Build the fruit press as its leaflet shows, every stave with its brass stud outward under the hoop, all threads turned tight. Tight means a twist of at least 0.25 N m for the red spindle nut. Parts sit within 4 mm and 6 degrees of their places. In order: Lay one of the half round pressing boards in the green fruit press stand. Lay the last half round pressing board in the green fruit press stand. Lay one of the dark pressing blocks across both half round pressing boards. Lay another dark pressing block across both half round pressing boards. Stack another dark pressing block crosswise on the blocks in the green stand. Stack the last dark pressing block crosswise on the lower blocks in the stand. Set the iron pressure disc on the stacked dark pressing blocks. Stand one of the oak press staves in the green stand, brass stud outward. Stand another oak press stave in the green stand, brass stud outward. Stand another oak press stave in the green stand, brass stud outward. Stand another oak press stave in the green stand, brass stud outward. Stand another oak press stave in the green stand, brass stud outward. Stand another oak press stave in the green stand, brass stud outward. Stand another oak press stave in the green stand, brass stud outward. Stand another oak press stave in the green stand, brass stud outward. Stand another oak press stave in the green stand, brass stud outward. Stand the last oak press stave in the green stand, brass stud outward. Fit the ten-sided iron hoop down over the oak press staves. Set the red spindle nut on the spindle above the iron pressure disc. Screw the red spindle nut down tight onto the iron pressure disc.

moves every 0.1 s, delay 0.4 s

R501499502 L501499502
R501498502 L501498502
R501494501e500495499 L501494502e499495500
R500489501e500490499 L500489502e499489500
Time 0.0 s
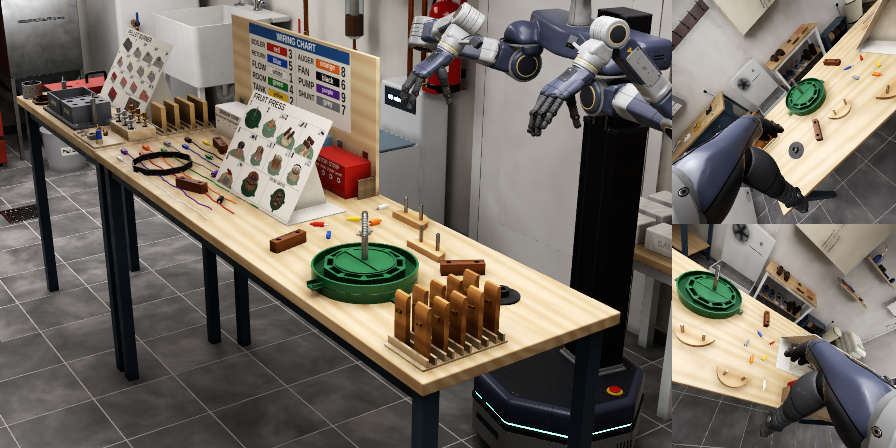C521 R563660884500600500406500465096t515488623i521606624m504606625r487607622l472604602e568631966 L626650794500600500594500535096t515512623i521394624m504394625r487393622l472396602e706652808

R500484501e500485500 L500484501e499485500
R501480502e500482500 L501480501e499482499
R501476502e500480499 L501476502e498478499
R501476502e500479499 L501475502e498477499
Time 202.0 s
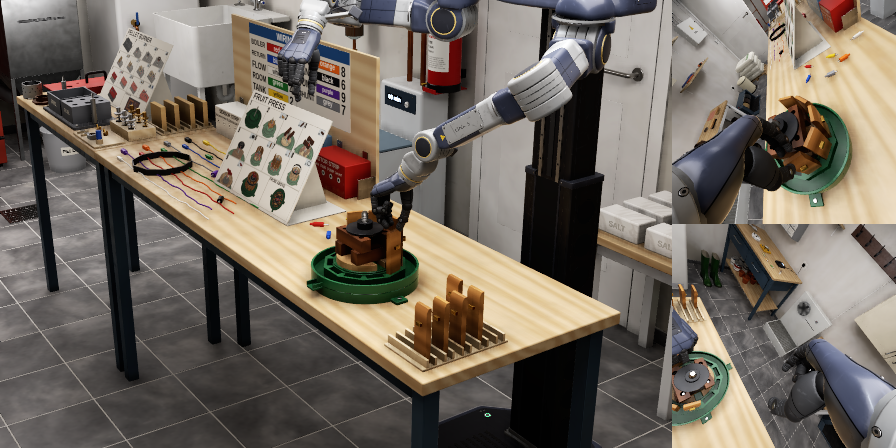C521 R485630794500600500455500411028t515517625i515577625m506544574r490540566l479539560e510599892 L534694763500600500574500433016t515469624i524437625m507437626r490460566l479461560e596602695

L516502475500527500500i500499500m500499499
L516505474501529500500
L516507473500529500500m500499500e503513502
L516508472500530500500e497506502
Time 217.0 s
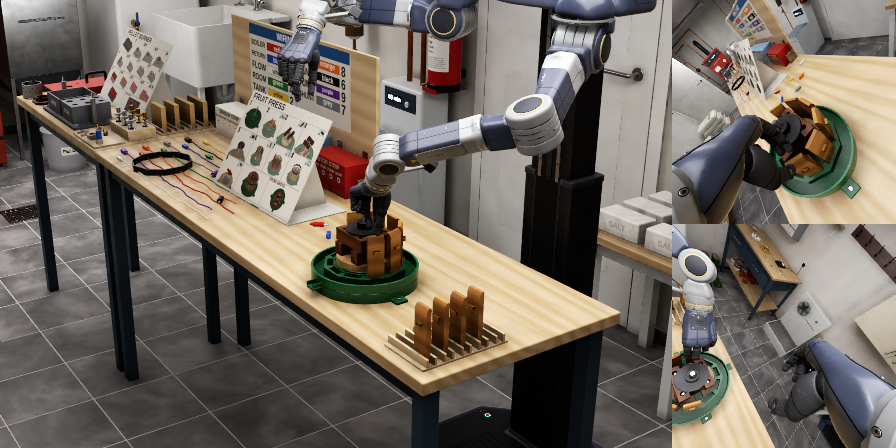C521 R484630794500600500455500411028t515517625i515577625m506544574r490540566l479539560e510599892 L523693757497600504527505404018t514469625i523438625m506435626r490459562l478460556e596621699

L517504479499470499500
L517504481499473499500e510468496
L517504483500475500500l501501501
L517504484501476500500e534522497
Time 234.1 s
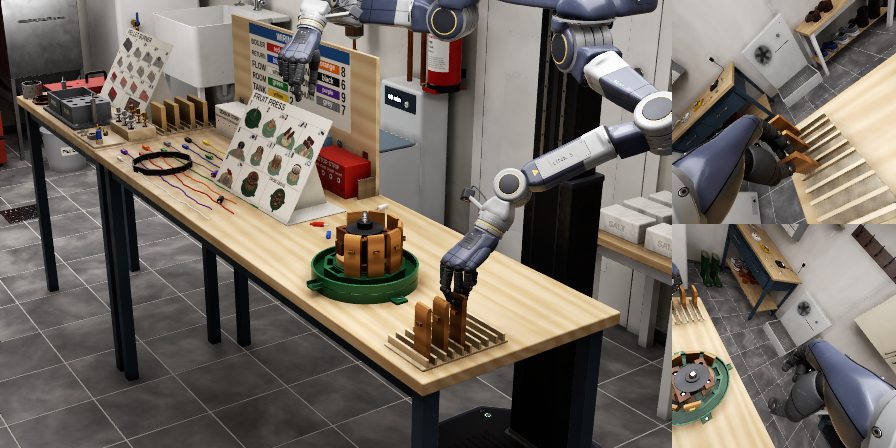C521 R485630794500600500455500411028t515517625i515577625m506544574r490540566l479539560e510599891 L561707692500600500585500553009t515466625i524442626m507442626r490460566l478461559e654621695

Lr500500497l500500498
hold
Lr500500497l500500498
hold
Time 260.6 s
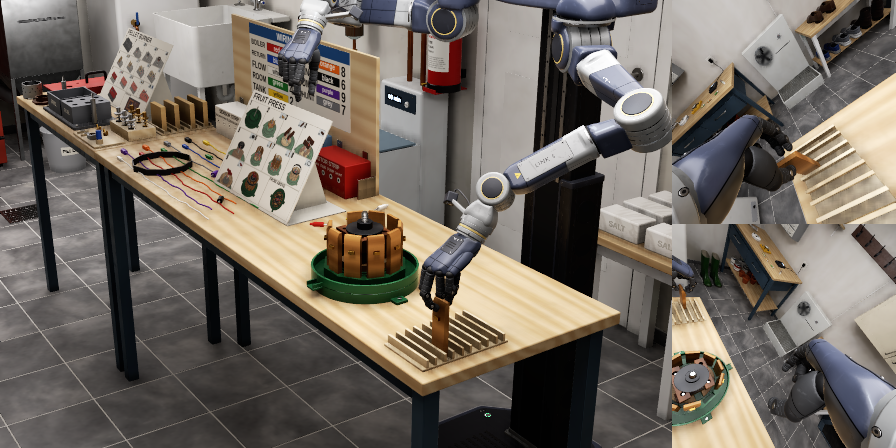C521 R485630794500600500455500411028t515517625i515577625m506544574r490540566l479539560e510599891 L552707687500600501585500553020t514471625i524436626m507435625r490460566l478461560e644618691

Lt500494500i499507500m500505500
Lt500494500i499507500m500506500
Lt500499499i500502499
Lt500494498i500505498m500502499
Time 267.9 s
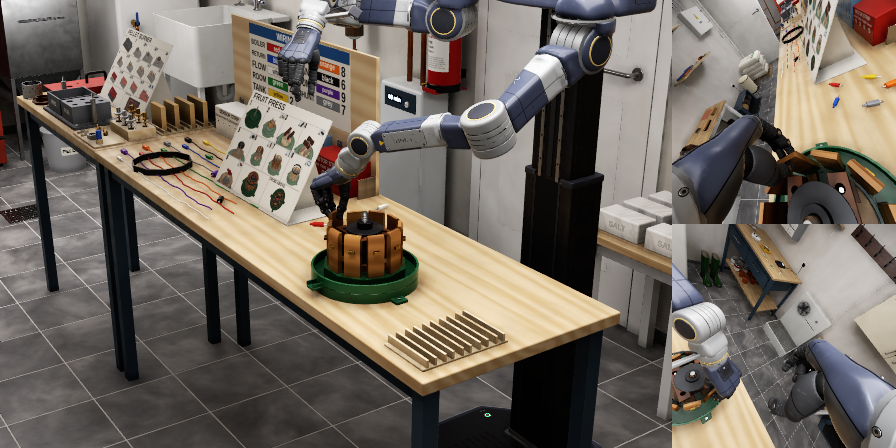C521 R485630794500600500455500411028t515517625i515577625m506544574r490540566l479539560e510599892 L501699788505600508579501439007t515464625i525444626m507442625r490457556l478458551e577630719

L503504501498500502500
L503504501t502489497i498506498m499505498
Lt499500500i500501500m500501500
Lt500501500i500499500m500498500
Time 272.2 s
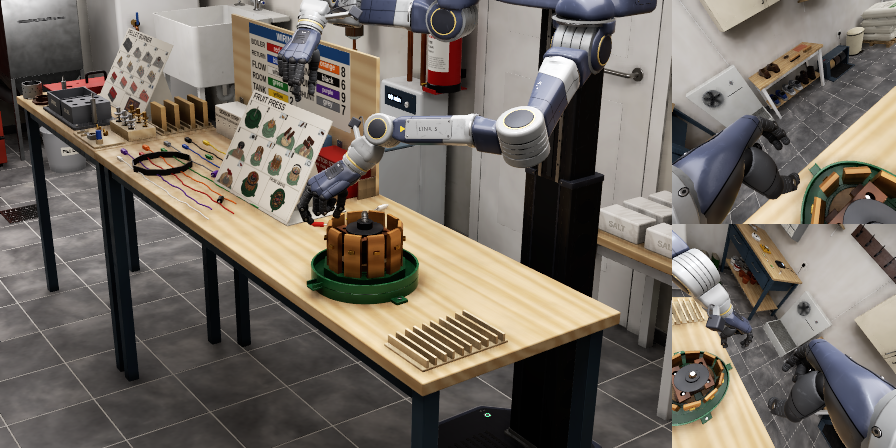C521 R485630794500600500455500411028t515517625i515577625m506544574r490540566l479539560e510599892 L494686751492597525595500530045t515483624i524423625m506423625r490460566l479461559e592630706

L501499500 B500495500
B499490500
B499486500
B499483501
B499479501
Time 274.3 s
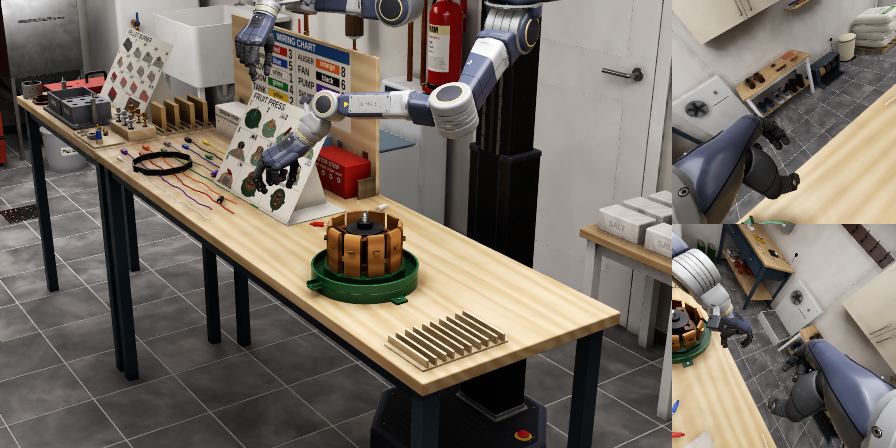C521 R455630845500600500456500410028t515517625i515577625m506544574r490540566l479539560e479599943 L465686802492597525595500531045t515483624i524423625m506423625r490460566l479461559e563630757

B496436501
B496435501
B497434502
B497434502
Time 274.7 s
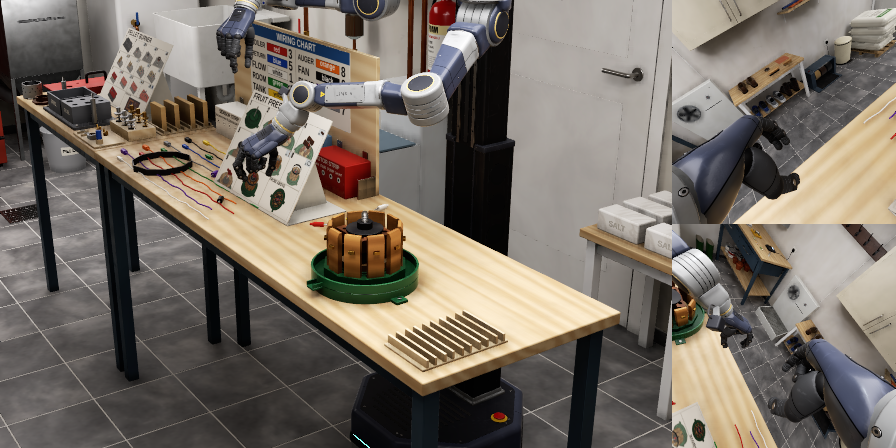C521 R441630867500600500456500410028t515517625i515577625m506544574r490540566l479539560e465599965 L452686825492597525595500531045t515483624i524423625m506423625r490460566l479461559e549630781

B496433501
B496433501
B497434502
B497435502
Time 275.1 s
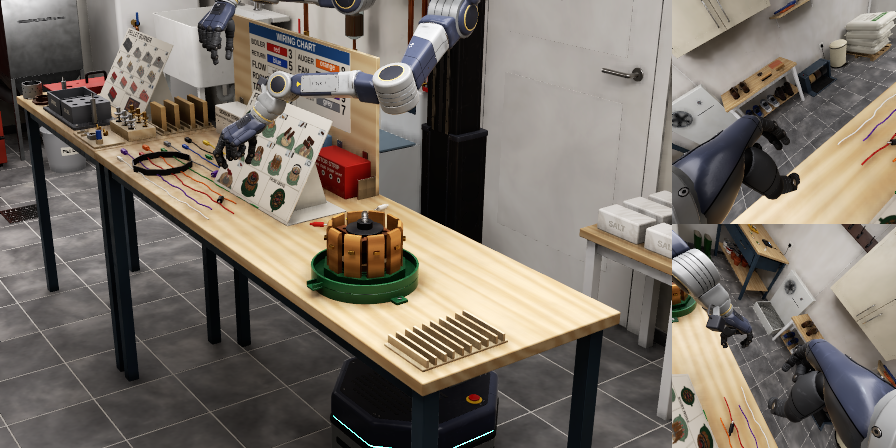C521 R427630892500600500457500410028t515517625i515577625m506544574r490540566l479539560e450599990 L437686850492597525595500532045t515483624i524423625m506423625r490460566l479461559e535630805

B496436501
B496436501
B497437502
B497439502
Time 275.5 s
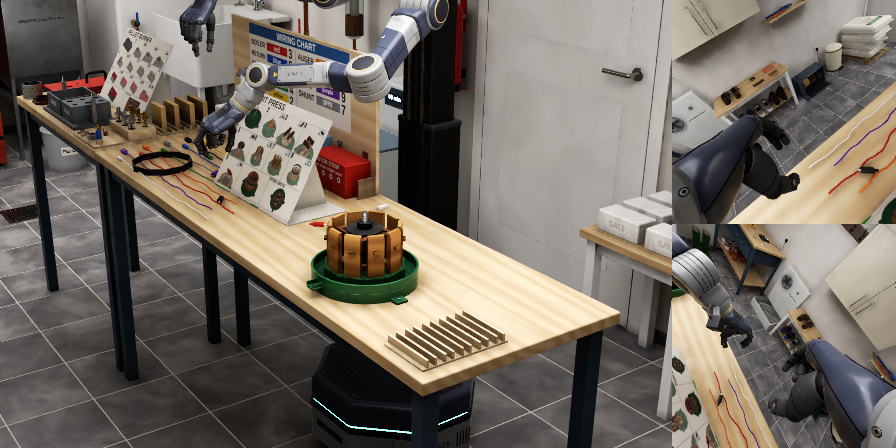C521 R411630917500600500457500410028t515517625i515577625m506544574r490540566l479539560e434599999 L422686875492597525595500532045t515483624i524423625m506423625r490460566l479461559e520630831

B497441501
B497443501
B497445501
B497447501
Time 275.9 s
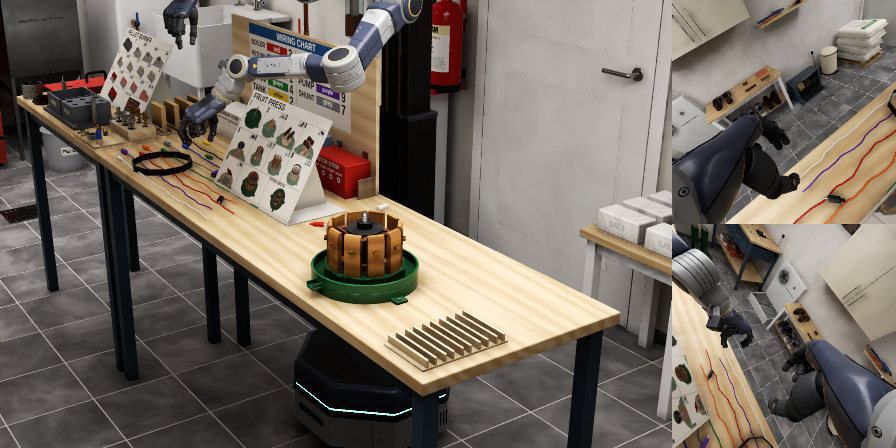C521 R397630941500600500457500410028t515517625i515577625m506544574r490540566l479539560e419599999 L408686898491597524595500533045t515483624i524423625m506423625r490460566l479461559e506630855

B497449501
B498452501
B498455501
B498458501
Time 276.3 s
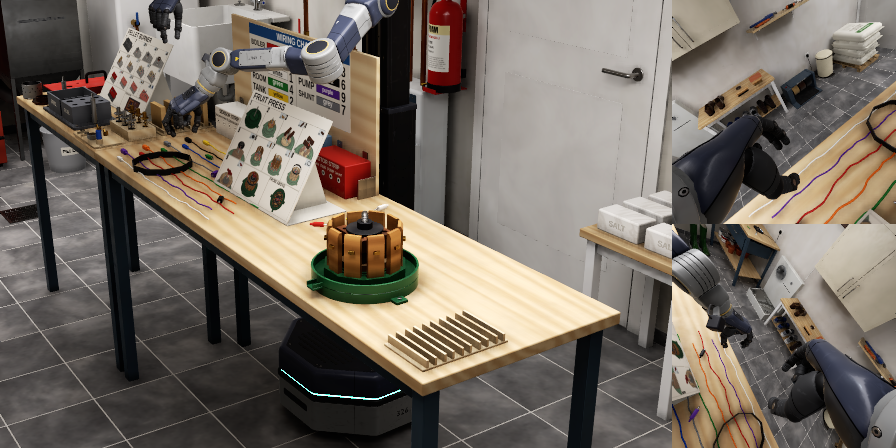C521 R383630962500600500458500409028t515517625i515577625m506544574r490540566l479539560e406599999 L394686920491597524594500533045t515483624i524423625m506423625r490460566l479461559e493630877

B498461501
B498464501
B498467501
B498471501
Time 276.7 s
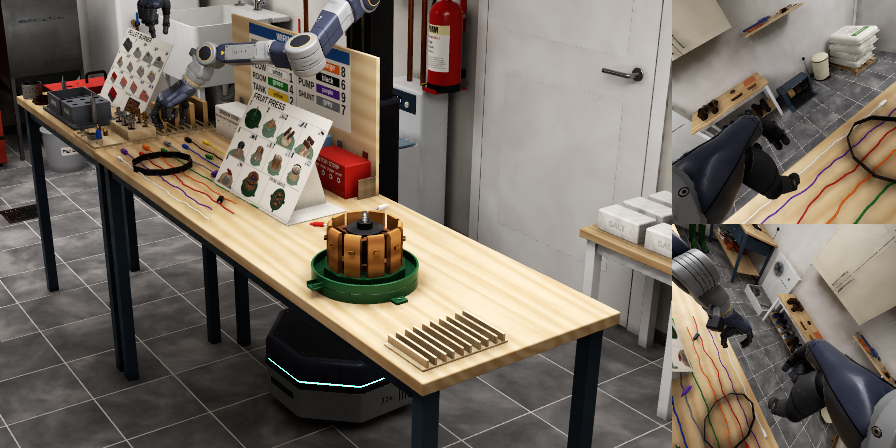C521 R372630980500600500458500409028t515517625i515577625m506544574r490540566l479539560e394599999 L383686938491597524594500533045t515483624i524423625m506423625r490460566l479461559e482630895

B498475501
B499478500
B499482500
B499486500
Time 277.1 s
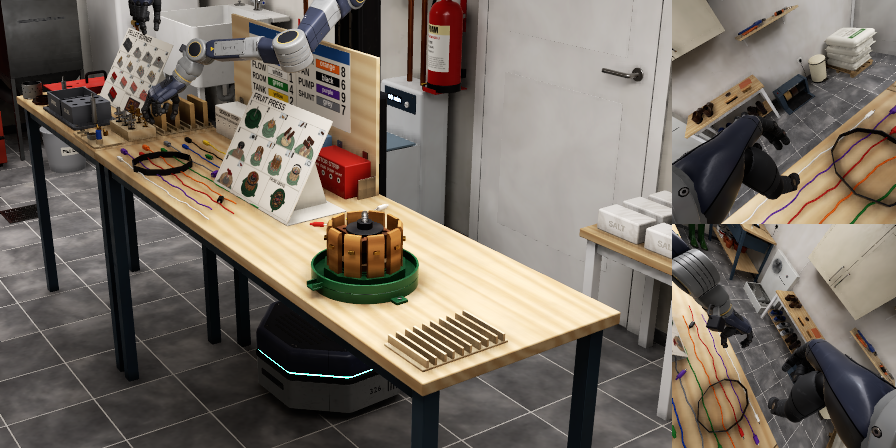C521 R363630994500600500458500409028t515517625i515577625m506544574r490540566l479539560e385599999 L375686952491597524594500533045t515483624i524423625m506423625r490460566l479461559e474630909

B500489501
B500493500
hold
hold
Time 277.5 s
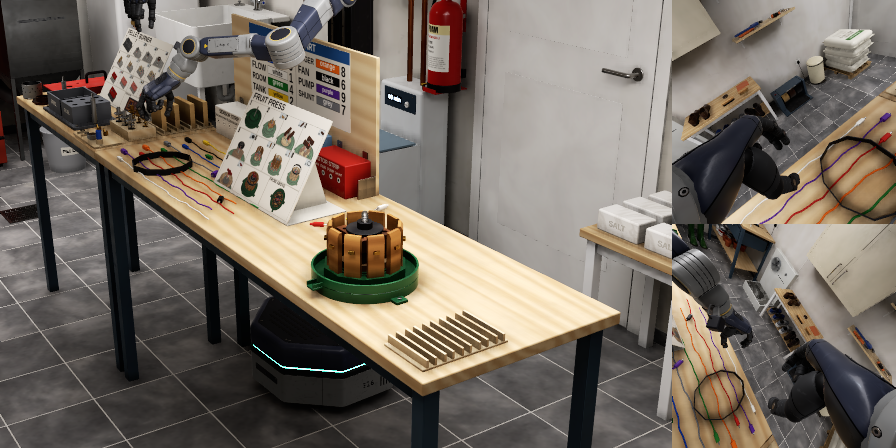C521 R358630999500600500458500409028t515517625i515577625m506544574r490540566l479539560e380599999 L370686960491597524594500534045t515483624i524423625m506423625r490460566l479461559e469630918

hold
R502500500
R499503501500502500500
R495510502500506499500
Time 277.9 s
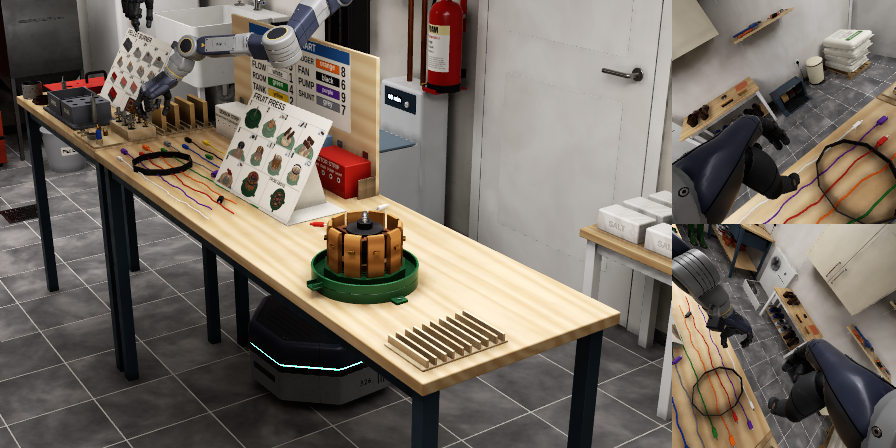C521 R356630999500600500458500409028t515517625i515577625m506544574r490540566l479539560e378599999 L368686963491597524594500534045t515483624i524423625m506423625r490460566l479461559e467630920

R491517503501510498500
R488524504501514498500e499504499 Le500500500
R486531504501518498500e500503500
R485537506501521498500e500508500
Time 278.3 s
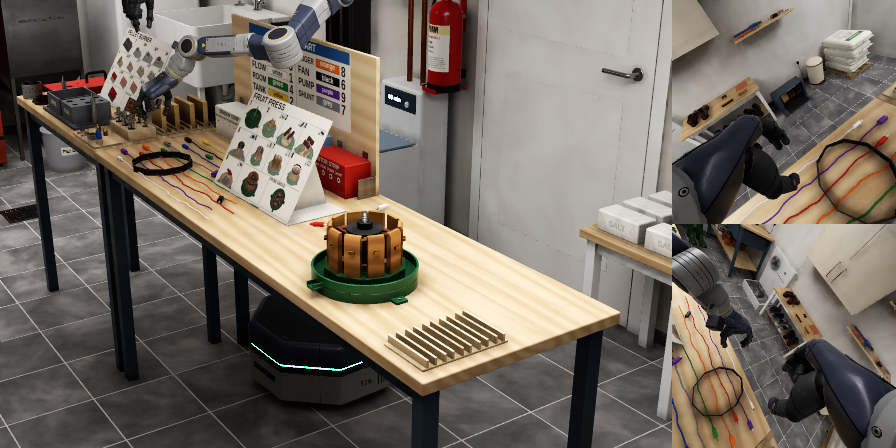C521 R356630999500600500457500410028t515517625i515577625m506544574r490540566l479539560e378600999 L368686962491597525594500534045t515483624i524423625m506423625r490460566l479461559e467630920

R485541508500522499500e500509499
R486545510499522500500e501509501
R488548511498522501500e500509498
R492549511498521501500e500512498
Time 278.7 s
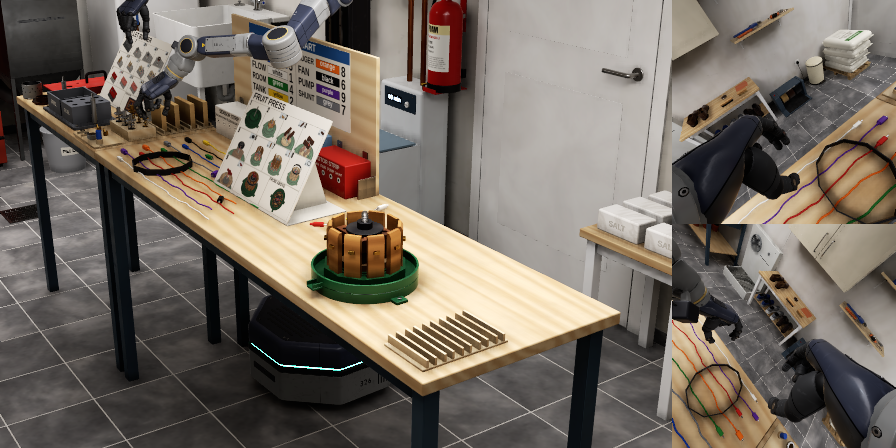C521 R351641999504600501439503421028t515517625i515577625m506544574r490540566l479539560e378601999 L368686963491597524594500534045t515483624i524423625m506423625r490460566l479461559e467630920

R497549510497518502500e500513497
R501548510495516503500e501512498
R507547510494514502500e501511498
R512544509494511501500e501511498
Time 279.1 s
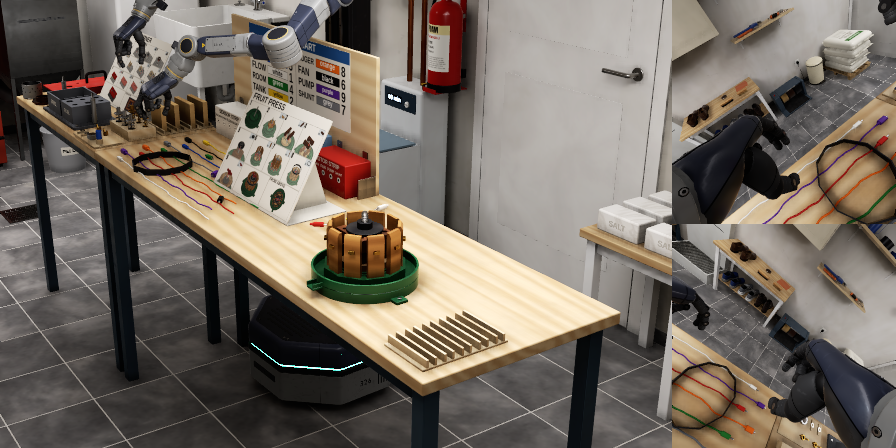C521 R344661999505600499416504445028t515517625i515577625m506544574r490540566l479539560e379605999 L368686963491597524594500534045t515483624i524423625m506423625r490460566l479461559e467630920

R516540507494508500500e501511498
R519536505493506499500e501510498
R521532504493504499500e501509498
R521527503494503498500e500507497
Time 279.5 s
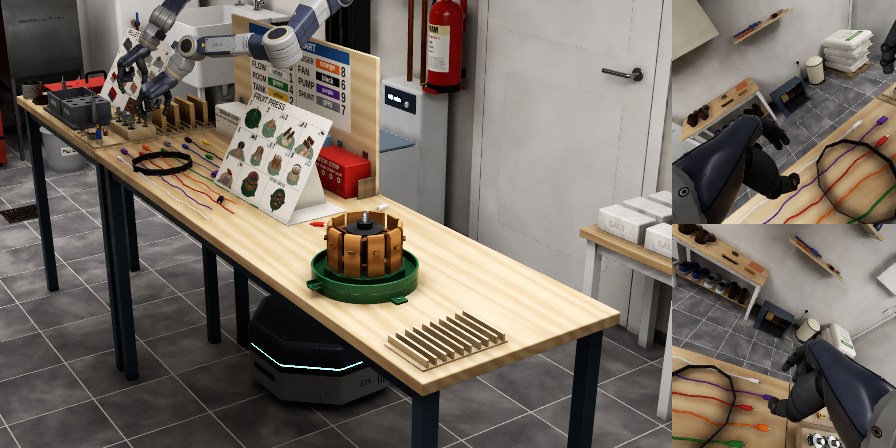C521 R343684999502600491405499468028t515517625i515577625m506544574r490540566l479539560e379611999 L368686962491597524594500534045t515483624i524423625m506423625r490460566l479461559e467630920

R520521502495502497500e500506497
R517516502497501497500e500505498
R513511502498500498500e500503498
R507505501e499501498
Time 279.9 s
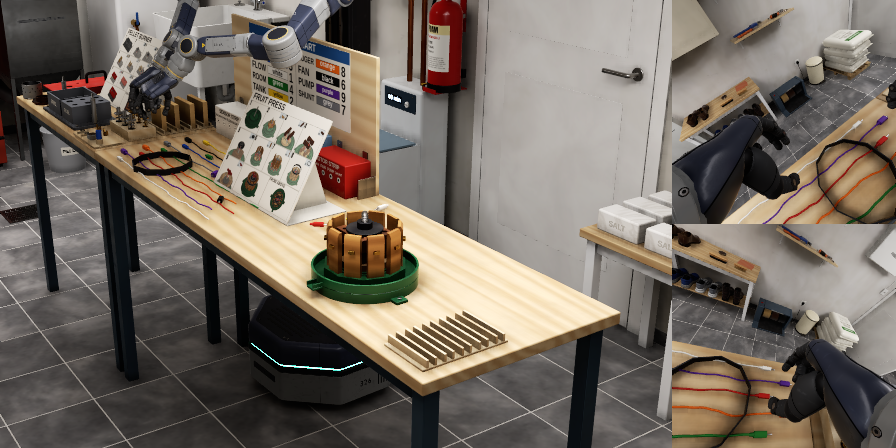C521 R351700999502598481403497477028t515517625i515577625m506544574r490540566l479539560e380615999 L368686963491597524594500534045t515483624i524423625m506423625r490460566l479461559e467630920

Re499500498
hold
hold
hold
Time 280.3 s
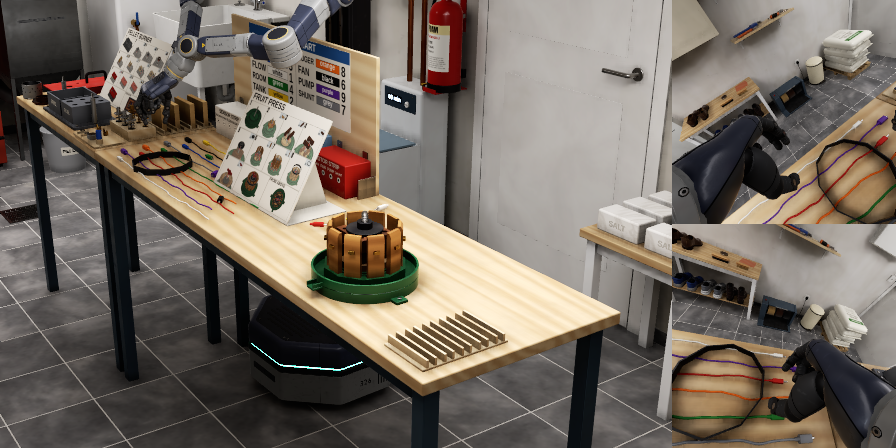C521 R358708999505597475402500478028t515517625i515577625m506544574r490540566l479539560e381618999 L368686962491597524594500534045t515483624i524423625m506423625r490460566l479461559e467630920

hold
Lt500505501i499494502m500507497
Lt499514502i496484502m499522485
Lt500522500i494478500m499531465
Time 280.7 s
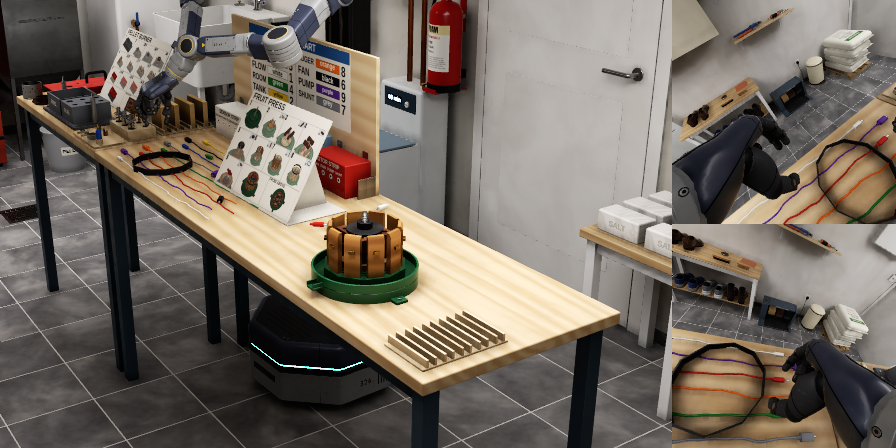C521 R358709999506597475402500478028t515517625i515577625m506544574r490540566l479539560e381618999 L368686962491597524594500534045t515483624i524423625m506423625r490460566l479461559e467630921

Lt500523498i494480497m500523458
Li495488496m501509468
Lm501502488
Li499498499m501500495
hold
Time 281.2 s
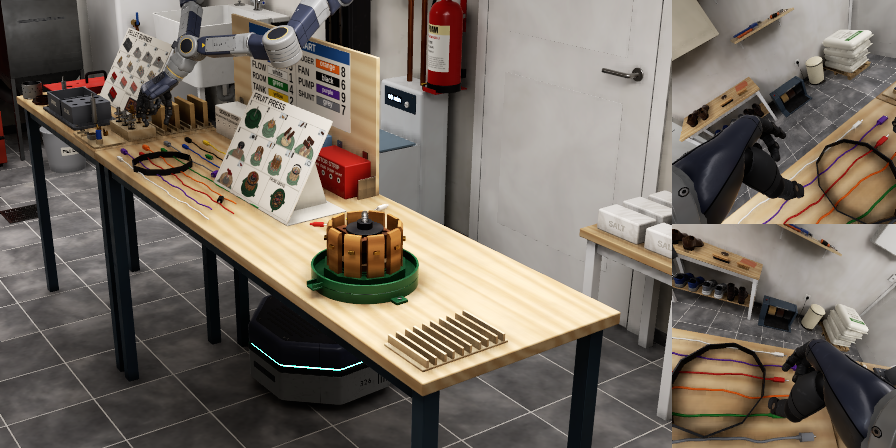C521 R358709999505597475402500478028t515517625i515577625m506544574r490540566l479539560e381618999 L368686962491597524594500534059t515501625i519402626m505452598r490460566l479461559e467630921

Lm500500498
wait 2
R502497499499501500500 Lt500494501i500503500
Lt500485501i500511500
R501509500 Lt500485501i500510500
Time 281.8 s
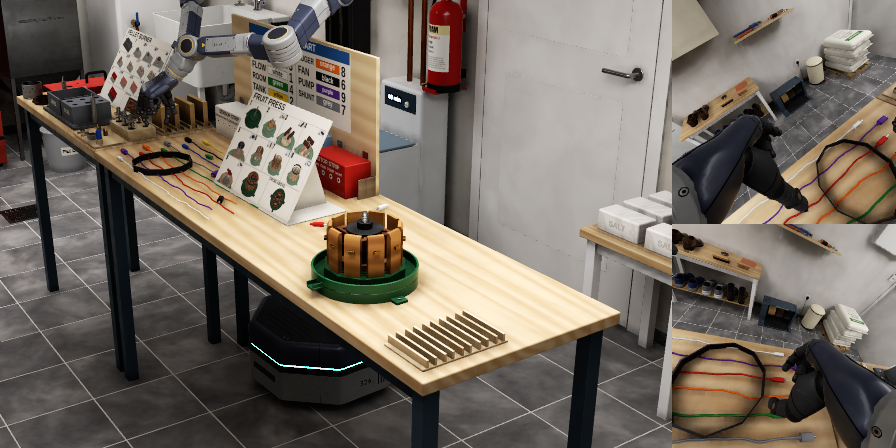C521 R358708999505597475402500478028t515517625i515577625m506544574r490540566l479539560e381618999 L368686962491597524594500534070t515512623i515398625m506456574r490460566l479461559e467630921

R501524500e503519494 Lt500488500i500508499
R501530500e504522493 Lt500488500i500510500
R501528500e505522493 Lt500488500i500512500
R502521500e505517495 Lt500495500i500510500
R502513500e503511496 Lt500497500i500504500
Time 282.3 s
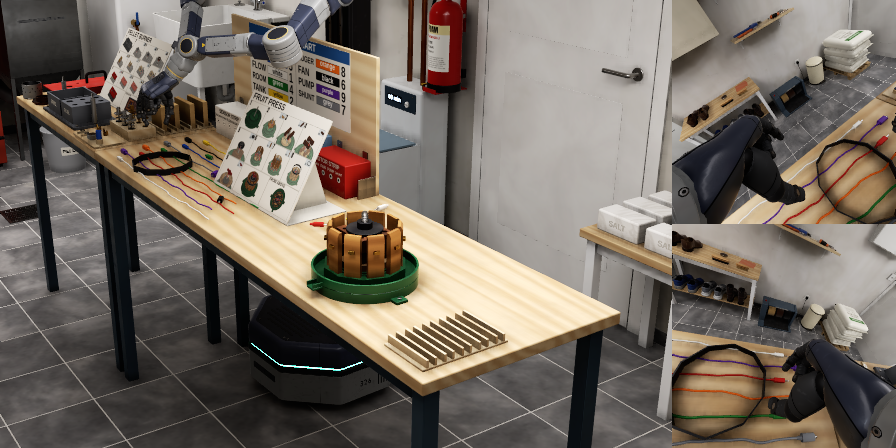C521 R358710999505596474402500479028t515517625i515577625m506544574r490540566l479539560e381619999 L368686962491597524594500534051t515499624i515409626m506456574r490460566l479461559e467630921

R502505500 Lt500498500i500502500
Lt500497500
Lt500497499i500506499m500500499
Lt500499500i500501500m500500499
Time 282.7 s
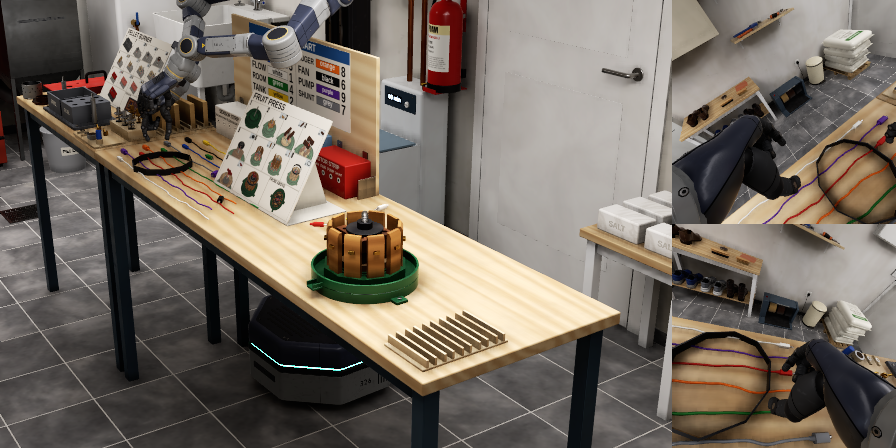C521 R358722999506596474402500479028t515517625i515577625m506544574r490540566l479539560e384628999 L368686962491597524594500534032t515486624i515421626m506456574r490460566l479461559e467630920

Li500499500m500500501
Lm500500501
R501499500
R500499500 L501499501
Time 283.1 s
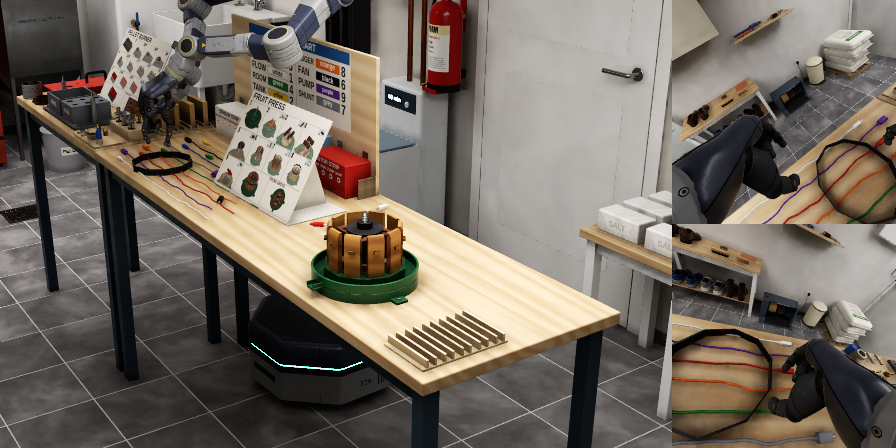C521 R359723999505596474402500479028t515517625i515577625m506544574r490540566l479539560e384629999 L368686963491597524594500534028t515483624i515424625m506456574r490460566l479461559e467630920

hold
hold
hold
Le497493498
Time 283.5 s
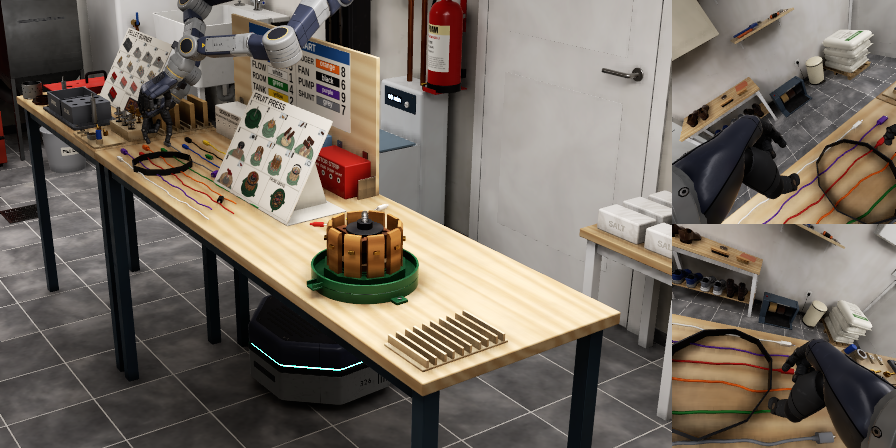C521 R358723999505596474402500479028t515517625i515577625m506544574r490540566l479539560e384629999 L368686963491597524594500534029t515484624i515424625m506457575r490460566l479461559e467630920

Le493480495
Le490471494
Le489468495
Le487468498
Le488470500
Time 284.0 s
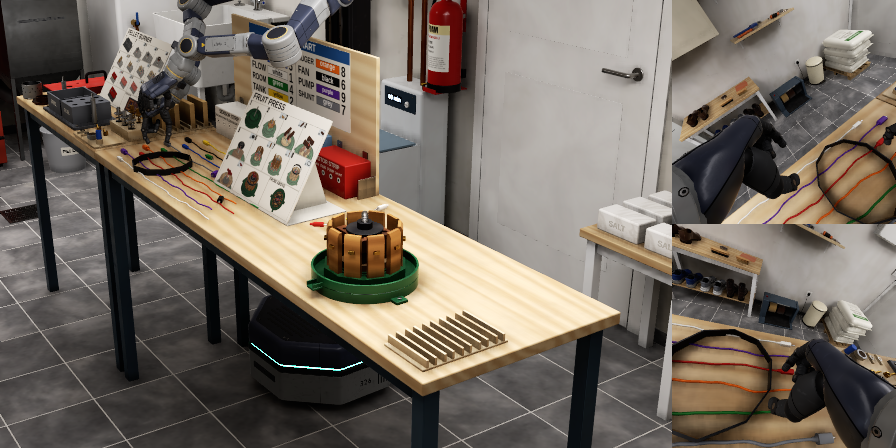C521 R358723999505596474402500479028t515517625i515577625m506544574r490540566l479539560e384629999 L368686963491597524594500534029t515484624i515423625m506457575r490460566l479461559e466629920

Le492480501
hold
L502499499
hold
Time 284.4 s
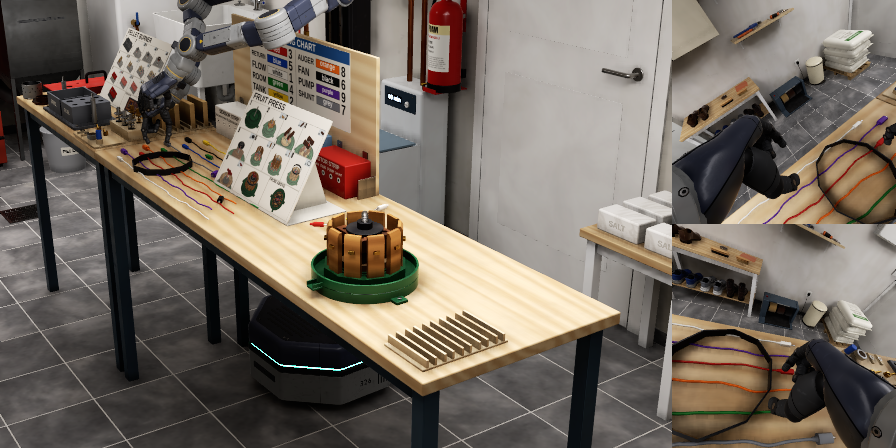C521 R358723999505596474402500479028t515517625i515577625m506544574r490540566l479539560e384629999 L368686963491597524594500533029t515484624i515423625m506457575r490460566l479461559e462615918

hold
L504501503500501500500
L507506507
L509522509500502500500
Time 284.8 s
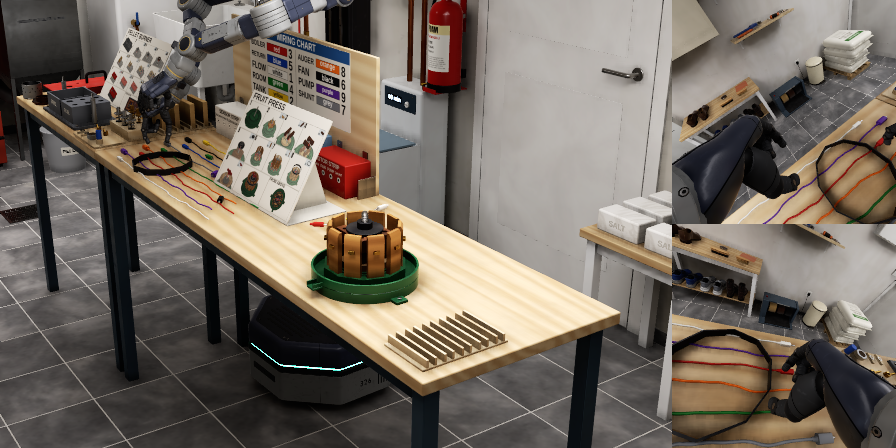C521 R358723999505596474402500479028t515517625i515577625m506544574r490540566l479539560e384629999 L368686963491597525594500533029t515484624i515423625m506457575r490460566l479461559e460610918

L509538510500503500500e499525507
L507548507e498531511
L504552503e499534514
L502550501e499533516
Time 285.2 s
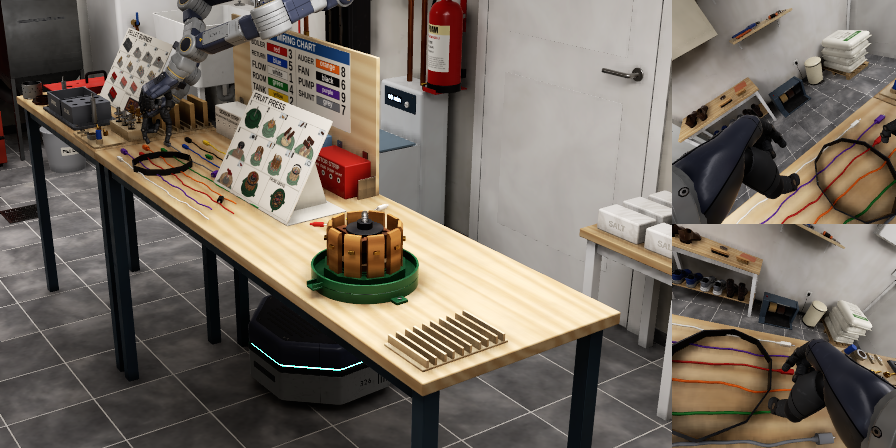C521 R358723999505596474402500479028t515517625i515577625m506544574r490540566l479539560e384629999 L369687964492597525595500533029t515484624i515423625m506457575r490460566l479461559e460611918

L502545500499500501500e498528516
L502533500
L502520500
L501509500
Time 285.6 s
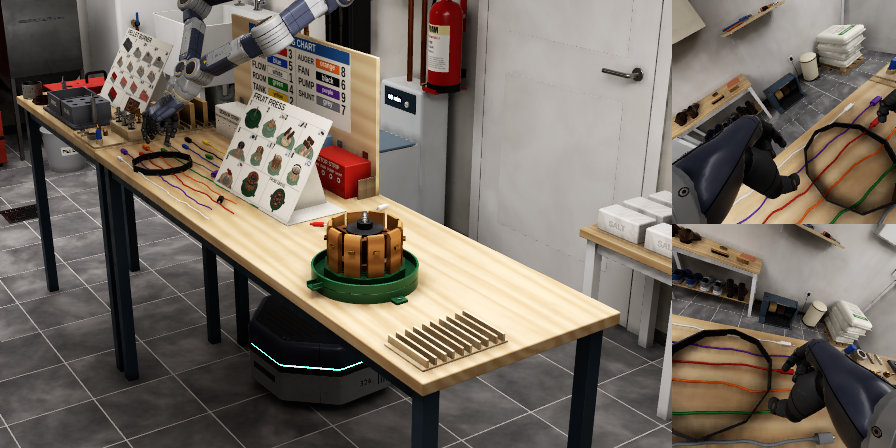C521 R358723999505596474402500479028t515517625i515577625m506544574r490540566l479539560e384629999 L371707967493597525595499530029t515484624i515423625m506457575r490460566l479461559e460624922

hold
hold
hold
R502508500 L502507500
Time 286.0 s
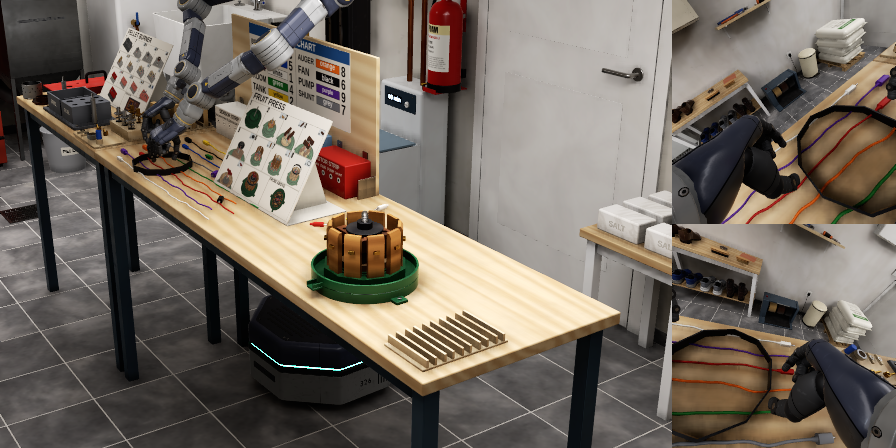C521 R358723999505596474402500479028t515517625i515577625m506544574r490540566l479539560e384629999 L371723967492597524595500530029t515484624i515423625m506457575r490460566l479461559e460634928

R503516500 L502515501501501500500
R503521499 L502519502
R502521498e504514490 L501520503
R502514496e501509490 L500514504
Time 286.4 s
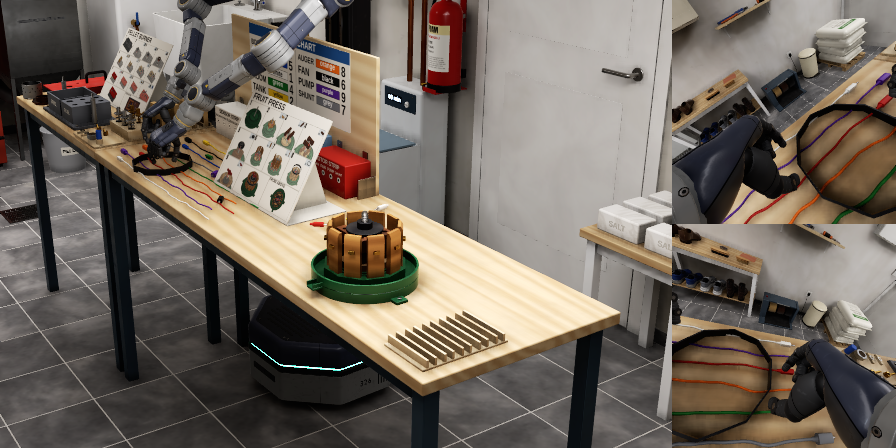C521 R358724999505596474402500479028t515517625i515577625m506544574r490540566l479539560e384629999 L371724967492597524595500530029t515484624i515423625m506457575r490460566l479461559e460634928

R503506494e500507492 L500505506
R503502493 L500501507
R503499493 L500499508
R504499492 L500499508
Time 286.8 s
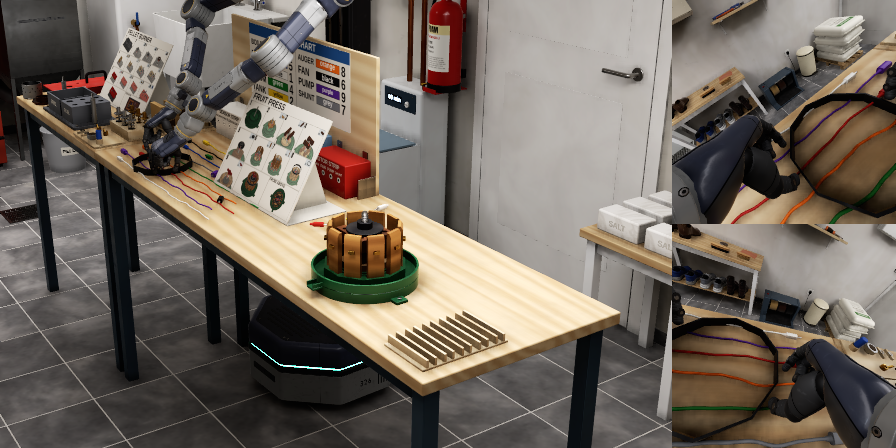C521 R359733999505596474402500479028t515517625i515577625m506544574r490540566l479539560e387636999 L371733968493596525596500529029t515484624i515423625m506457575r490460566l479461559e459639933

R504500491t504500500 L499499509t503500500
R504500493500499500500t506501500 Lt505500500
R505499494t508501501 Lt507499500
Rt509502501 Lt508499501
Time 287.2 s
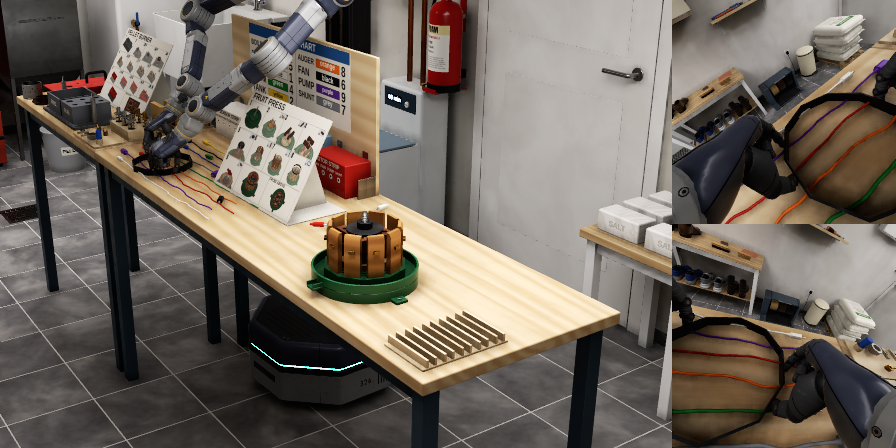C521 R359734999505597475402500479029t511516624i515577625m506544574r490540566l479539560e386638999 L371733970493597525596500529029t512483624i515423625m506457575r490460566l479461559e458640935

Rt510502501i502499501 Lt509499501
R505499494t511502500 L501498507
R505493494t512502500i502498501 L501492508t510498500
R505484494t513502500 L501484508t511499500
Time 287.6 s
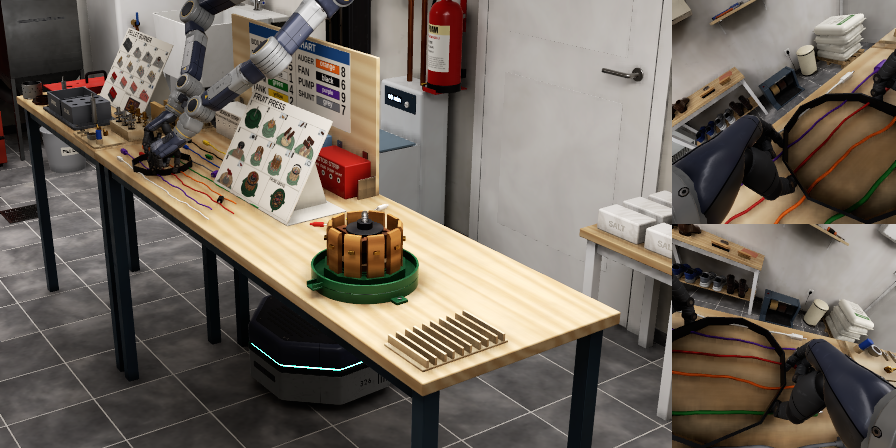C521 R359734999505597476402499479030t510516624i514578625m506544574r490540566l479539560e386638999 L370733970493597524595500530029t510484624i514423625m506457575r490460566l479461559e458640936

R505472494t513502500i502497500e491484503 L501472508t512499500i502501500e499485489
R506463494t514502500e488477503 L501463508t512499501i502502500e498479485
R506456494e488472504 L501456508t513499501e499476484
R506452493t514502500i501497499e488469504 L502452509t514499500e499474484
R506450493e489466503 L502450509t514499500e498472485
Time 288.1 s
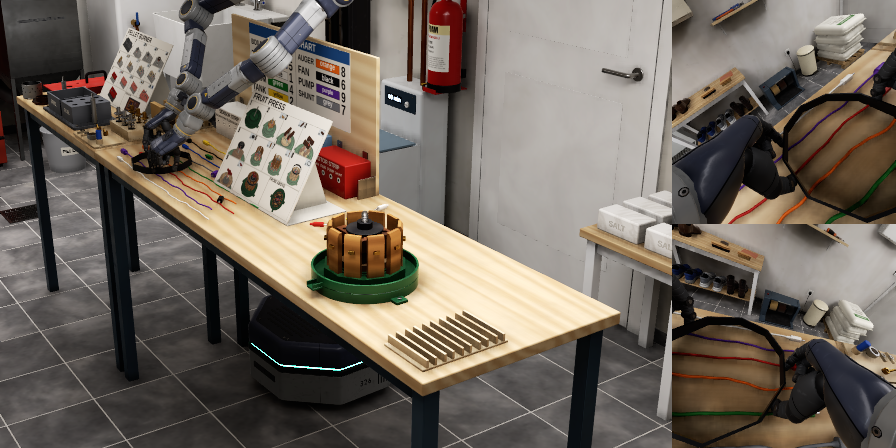C521 R359731999505597476402499479029t511517624i515578626m506544574r490540566l479539560e385636999 L370730970493597524595500530029t511483624i514422625m506457575r490460566l479461559e458639934

R506450493t515503500i501497499e490465502 L501450509t515499500i502503500e497471488
R506449493e491464501 L501450508e498470490
R507450492t516503500i501496500e493464499 L503450508t516499500i501503500e499470490
R508450490t507504500i500496500e494464497 L504450506502500500500t516498500e502470490
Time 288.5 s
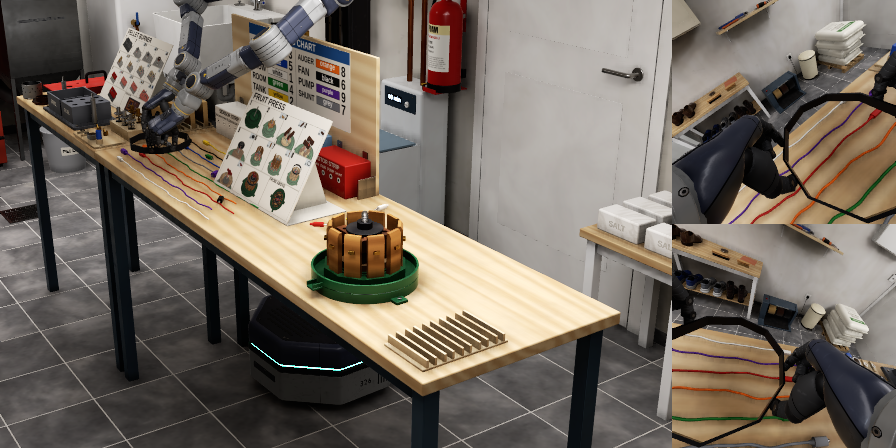C521 R359713999504597476402499479029t512516624i515578626m506544574r490540566l479539560e381624999 L370713970492597523595500530029t512483624i515422625m506457575r490460566l479461559e459629926

R509450488t504509499i500493499m500500497r500500498l500500498e495464495 L505450504t516498500e504472491
R510450485t504512499i501490499r500500497l501500497e496465492 L507450501502499501500t516498500e507471491
R512452482499498499500t506509499i502490499m500500497r500500497e496466489 L509451498t516497500e508470491
R515454478499497499500t507505500i502492500m500500497r500500497l501501497e496467485 L511453493502499500500i500502500e513472490
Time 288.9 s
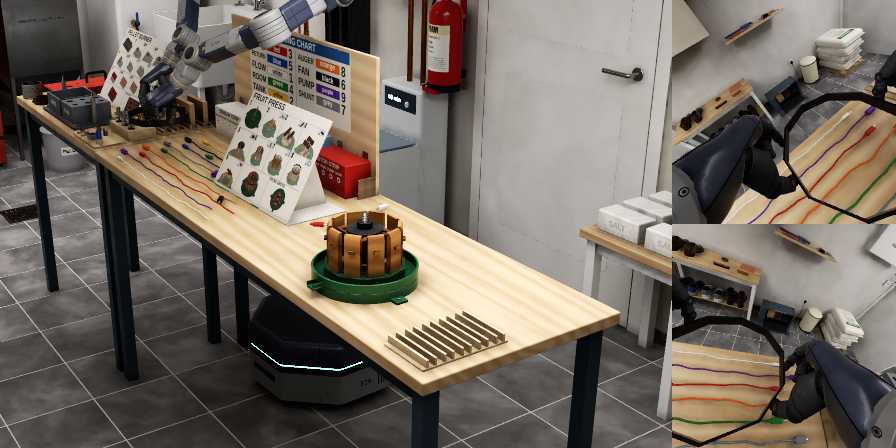C521 R359692999504597476402499479029t512516624i515577625m506544574r490540566l479539560e378607999 L371692969492597523596500530029t512484624i516423625m506457575r490460566l479461559e459616920

R517456474498497500500t508503501i502493500m500500497r500500497e495481485 L514456488502498500500e519474491
R520461468498496500500t508501501i502494500m500500497l500500498e492495481 L518462483502497500500t515495499e524477489
R523468463499495499500t508501501i502495500r500501499l500500499e488495471 L522468478502497500500t516495499e529481489
R525477458499495499500t508500501m500500501r500501500l500500501e486494460 L525476473502497500500t516494499e534486488
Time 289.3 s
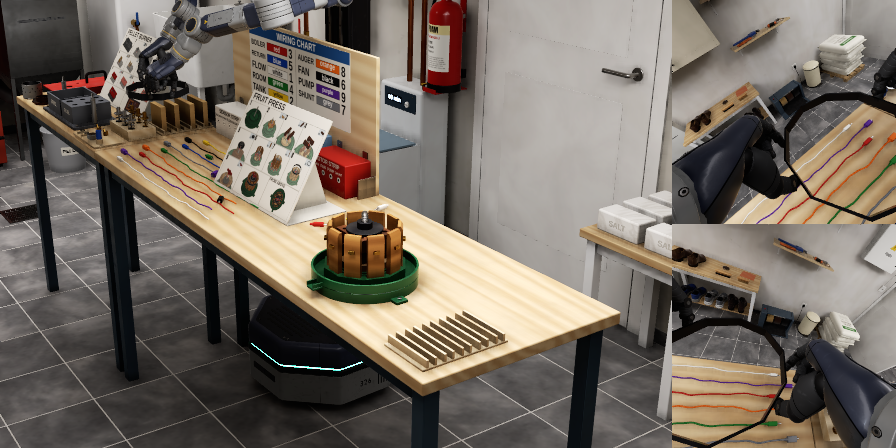C521 R361671999505597476402500479026t508520623i514578625m506544571r490540563l479539557e377591999 L373671967492597523595501531030t514485625i516424625m506457575r490460566l479461559e463602915

R527484455499495500500i502496500m500500502r500500502e486497454 L527484470501496501500e537491488
R528491453499494500500m500500503l500500502e488502450 L528492468501495501500t516494499e538496490
R528496452498494499500t508499501r500500502e491504449 L528496467502495500500i501501500e538498493
R528498453498494499500i502496500m500500502l500499502e495505448 L528498468502496500500t516493499i500501500e538499495
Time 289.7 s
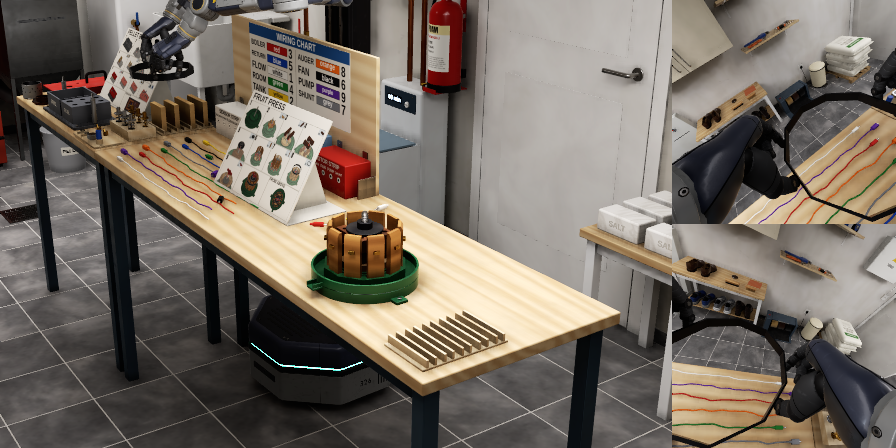C521 R367655999506597476403500475027t507519624i513579625m506544568r490540560l479540555e374585999 L381655956491597524594500534030t514485625i515424626m506457575r490460566l479461559e475592909

R528498454499494500500r500500502e498506448 L527498469501496501500i500501500e537500498
R529498454498495500500t508499500e502506449 L527498469501495501500e536502499
R529498454498495499500m500500501e505506451 L527498468502495500500t516493498e533500502
R529498454498494499500i502496500e508506452 L527498468502495500500e531501504
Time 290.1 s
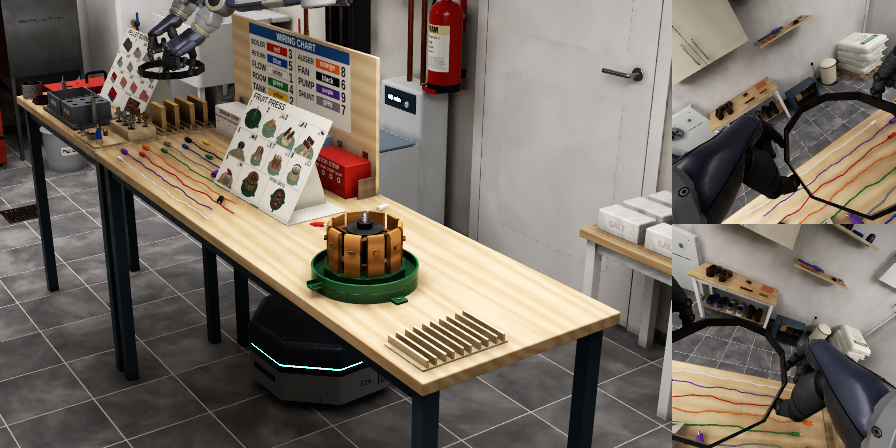C521 R376652980507597477405500469027t507519624i513579626m506544571r490541562l479540557e369584999 L393651939490597523591500540030t514485624i515424626m506457575r490460566l479461559e493589905

R529498454498494499500t508500501i502495500e512507453 L526499468501495501500e531505504
R529497454498494500500t508504500i502491499m500500499r500500499l500501499e513506456 L526498468501496501500i501501499e529504506
R529497454498494500500t508506500i502489499m500500497r500500497l501501498e517506456 L526498468501496501500
R529497454498494499500l501501497e519508458 L525498469501495501500t516494499
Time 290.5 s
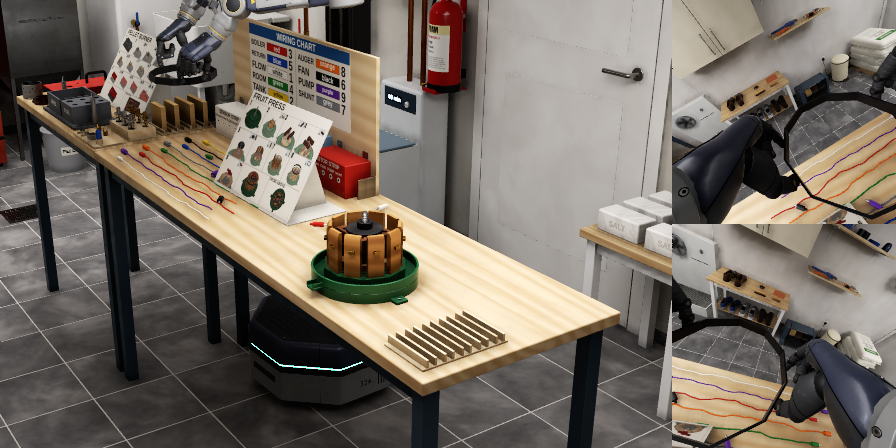C521 R386652962509597478407500463028t507519623i513580626m506544572r491541564l479539558e370586999 L405651922488597523589500546029t515484624i515423626m506457575r490460566l479461559e511589905

R529498455498494499500t508504500i502490499m500500497r499500497e521507461 L525499469501495500500
R529498455498494499500t508503501i502492500m500500497l500500498e525507460 L525499469501495500500t505495500i500503500m500500499
R529497456498494499500t508502501r500501498e527506462 L524498470501495501500t502492500i501507500m500500497r500500498l500500498
R527497461498495500500t508502501i502493500r500501499 L521498473501496501500t501489499i501510499r500500497
